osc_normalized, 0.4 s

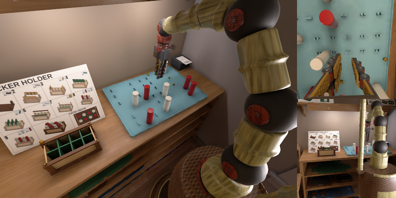R 648 -61 936, 0 1 -100, 100 7 1, 26. Base. Camera 58 383 1458, 58 -38 -72, -49 -87 7

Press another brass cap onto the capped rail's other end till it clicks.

[-0.081, -0.601, -0.291, -0.010, 0.005, 0.001, 0.61, 0.000, 0.000, 0.000]
